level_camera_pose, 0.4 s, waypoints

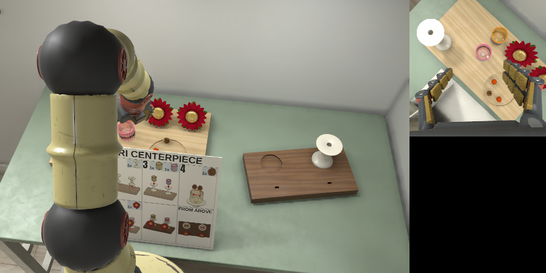R -215 949 736, -25 92 32, 78 -1 63, 108. Base. Camera 1135, 2 81 59, 100 -2 0
R446737434475592532578499563108 B500500500

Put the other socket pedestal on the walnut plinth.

R405737436468592524560500580108
